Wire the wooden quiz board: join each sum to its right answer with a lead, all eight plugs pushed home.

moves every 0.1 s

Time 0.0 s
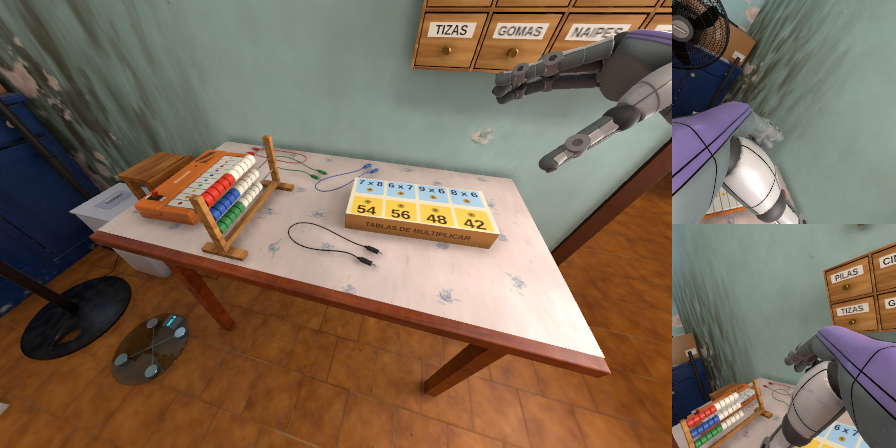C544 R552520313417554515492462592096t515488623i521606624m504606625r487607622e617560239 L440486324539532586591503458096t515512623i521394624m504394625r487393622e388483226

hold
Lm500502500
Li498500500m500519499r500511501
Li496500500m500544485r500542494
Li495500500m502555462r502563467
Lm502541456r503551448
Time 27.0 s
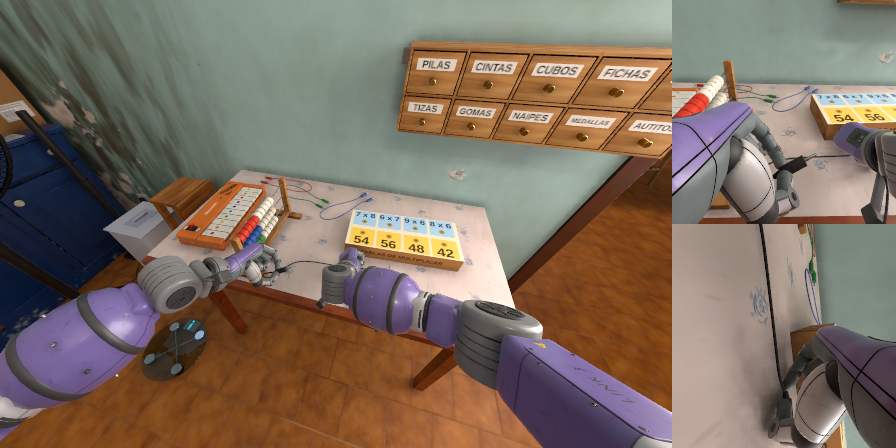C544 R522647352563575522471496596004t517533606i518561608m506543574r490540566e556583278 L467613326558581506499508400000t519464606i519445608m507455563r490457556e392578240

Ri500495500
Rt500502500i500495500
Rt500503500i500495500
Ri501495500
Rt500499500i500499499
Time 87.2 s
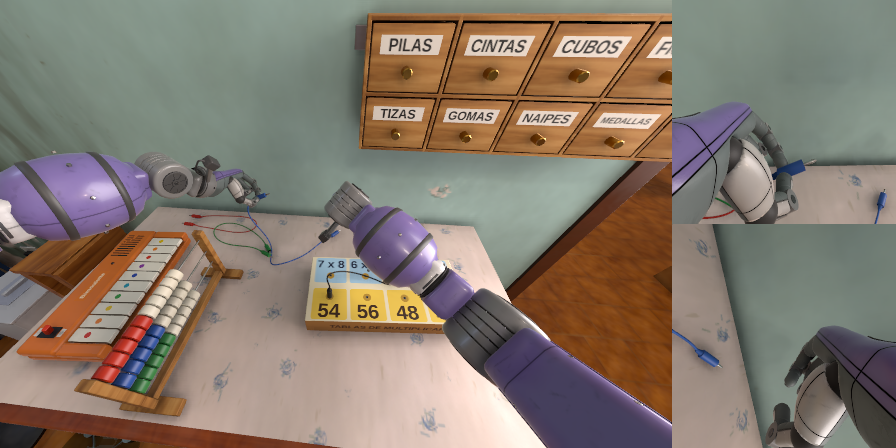C544 R512607371548581533456490589011t517528606i517566608m506544574r490540566e551579280 L448592369557582508514500401000t518465606i519445608m506455563r490456555e390539275

R463538507499503491500e455479514 L482514495
R470534508499503492500e454474512 L486514496
R477528508498502493500e453474508 L488511497
R488516504499501496500e469485504 L493508498
Re489495501 L498502499
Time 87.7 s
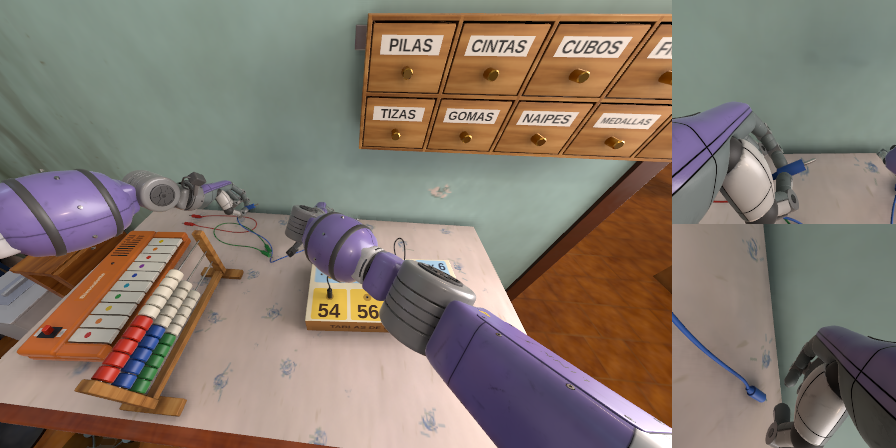C544 R499622374561574528460498592011t517528606i517566608m506544574r490540566e529568284 L441598367557582508514500401000t518465606i519445608m506455563r490456555e389540272

R500500500500500500500
hold
hold
hold
hold
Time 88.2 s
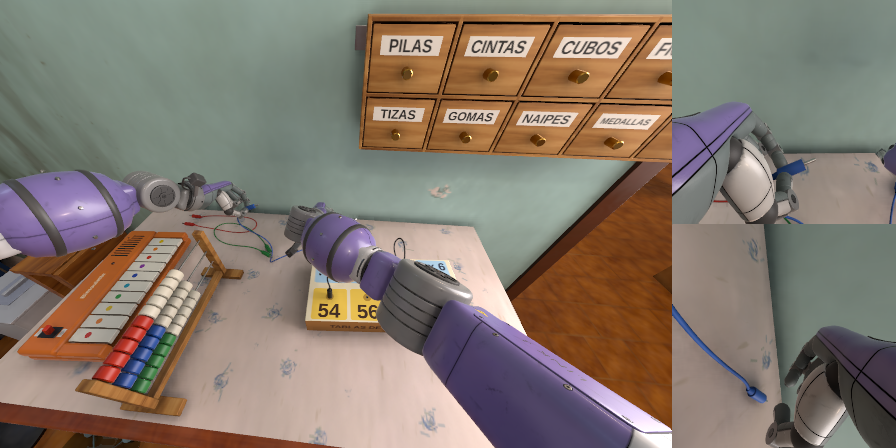C544 R499622374561574528460498592011t517528606i517566608m506544574r490540566e528568284 L441598367557582508514500401000t518465606i519445608m506455563r490456555e389540272

R501502500
R502508502
R503514505500499500500e492495501
R502515505e489493501
R502514503
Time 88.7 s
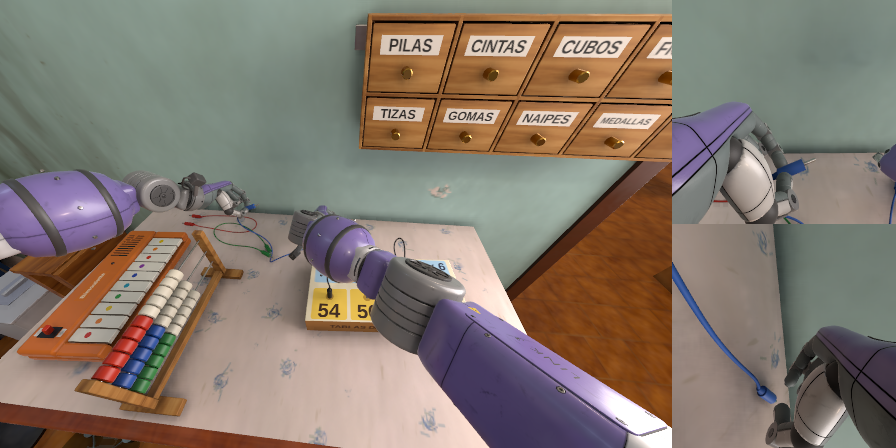C544 R500627376561574528459499591011t517528606i517566608m506544574r490540566e525566284 L441598367557582508514500401000t518465606i519445608m506455563r490456555e388540272

R500512502
R500512500
R500509499
R501506499
hold
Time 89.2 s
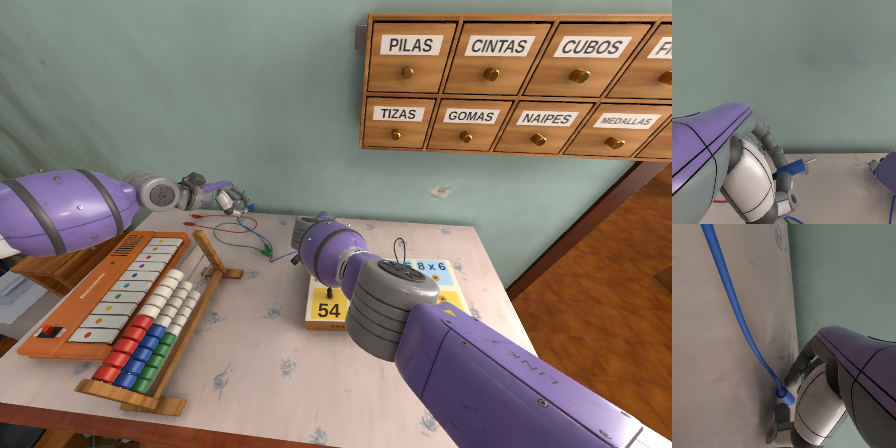C544 R500632376561574529459498591011t517528606i517566608m506544574r490540566e517564282 L441598367557582508514500401000t518465606i519445608m506455563r490456555e388540272

hold
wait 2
Rt500502501i500497500
Rt501505501i501495500
Ri501495500
Rt501504500i501495500
